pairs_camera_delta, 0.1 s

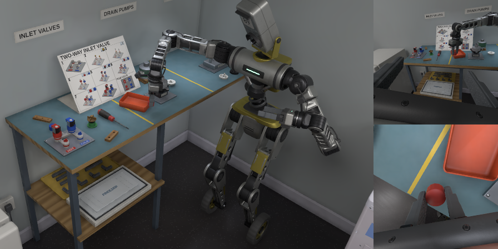R -179 -112 2036, -17 83 53, -9 -55 83, 32. L 312 -53 1629, -92 -24 33, 37 -18 91, 110. Base. Camera 1154, 8 -82 -57

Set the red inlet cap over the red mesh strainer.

R: position x=-6 y=-18 z=-5 rotation rx=+2.9 ry=-21.2 rz=-8.0 grip=-12 | L: position x=+0 y=+0 z=+0 | base forward=+0 left=+0 turn_left=+0.0
